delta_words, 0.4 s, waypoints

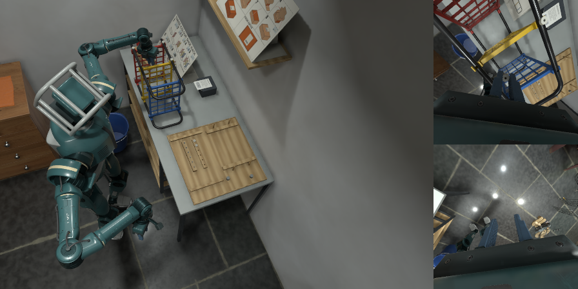R -122 1488 376, -1 96 -27, -28 -26 -93, 36. L -182 1456 1360, 16 99 3, 92 -14 -38, 14. Base. Camera 1854, 12 86 50, 99 -14 0

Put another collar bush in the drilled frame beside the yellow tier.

R right 0 tipaway 0 L left 64 down 17 away 14 tipaway 4 ccw 4 tipleft 7 close 14 B499499500
